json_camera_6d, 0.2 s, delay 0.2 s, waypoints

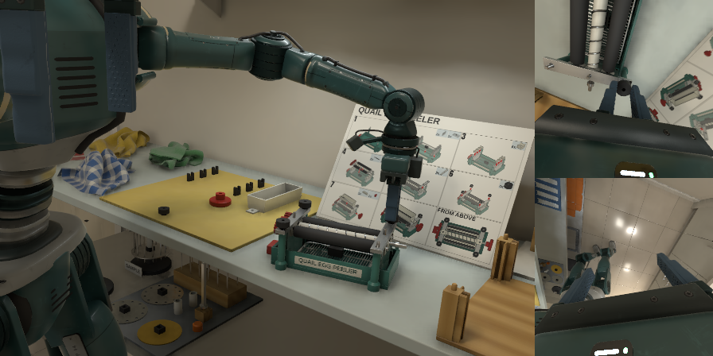R -125 -48 359, -4 96 28, -16 27 -95, 110. L 243 66 1026, -4 96 28, 34 -25 91, 24. Base. Camera 1304, 4 -96 -28
{"right": {"position": [-0.125, -0.048, 0.359], "rotation": [0.987, 0.084, -0.139, -0.157, 0.274, -0.949], "gripper": 0.110}, "left": {"position": [0.243, 0.066, 1.026], "rotation": [-0.939, -0.131, 0.318, 0.342, -0.252, 0.905], "gripper": 0.024}, "base": [0.000, 0.000, 0.000]}

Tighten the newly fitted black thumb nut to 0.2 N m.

{"right": {"position": [-0.125, -0.048, 0.359], "rotation": [0.987, 0.084, -0.139, -0.157, 0.274, -0.949], "gripper": 0.110}, "left": {"position": [0.244, 0.065, 1.026], "rotation": [-0.989, -0.069, 0.134, 0.148, -0.282, 0.948], "gripper": 0.035}, "base": [0.000, 0.000, 0.000]}
